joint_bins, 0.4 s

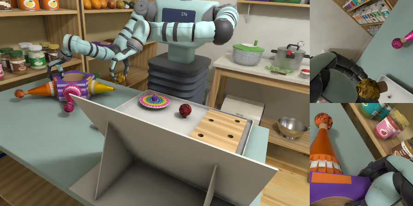R joints 36 17 9 79 19 -117 97, 551 -410 77, 1 1 -100, 37 -93 0, 36, tips 12 14 104, 18 62 105, 3 63 105. L joints 82 32 -75 93 66 -81 94, 546 -18 183, 11 -1 -99, -96 26 -11, 34, tips 12 -14 105, 18 -60 105, 3 -61 105. Torso joints 331. Base. Camera 1159 483 470, -78 -43 -45, -50 86 6

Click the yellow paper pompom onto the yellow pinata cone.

134 114 146 123 109 104 163 66 129 128 128 128 128 128 128 128 128 109 141 142 158 123 132 178 60 128 128 128 128 128 128 128 128 128 128 128 128 128
